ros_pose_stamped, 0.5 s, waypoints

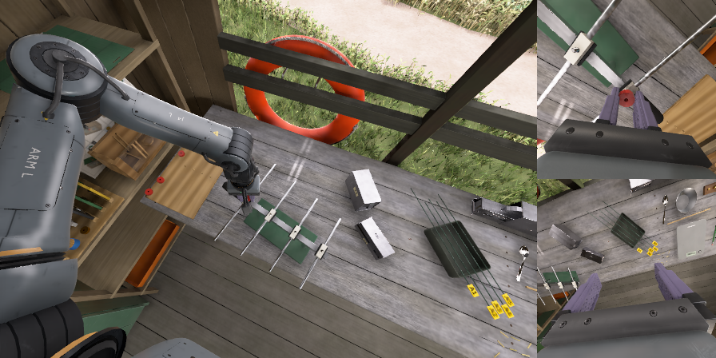R 538 -525 488, 1 1 -100, -10 -99 -1, 94. L 425 198 123, 0 0 -100, -40 92 0, 27. Base. Camera 217 25 798, 40 18 -90, 40 -91 0
right_pose: {position: {x: 0.5381, y: -0.5250, z: 0.4884}, orientation: {x: -0.999, y: 0.050, z: -0.007, w: 0.003}}
right_gripper: {position: 0.0940}
left_pose: {position: {x: 0.4251, y: 0.1978, z: 0.1233}, orientation: {x: 0.204, y: -0.979, z: 0.000, w: 0.001}}
left_gripper: {position: 0.0270}
base: {forward: 0.0000, left: 0.0000, turn_left: 0.000}

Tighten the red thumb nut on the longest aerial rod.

right_pose: {position: {x: 0.5381, y: -0.5247, z: 0.4878}, orientation: {x: -0.999, y: 0.050, z: -0.007, w: 0.004}}
left_pose: {position: {x: 0.4249, y: 0.1986, z: 0.1243}, orientation: {x: 0.576, y: -0.818, z: -0.001, w: 0.000}}
left_gripper: {position: 0.0363}
base: {forward: 0.0001, left: 0.0000, turn_left: 0.000}
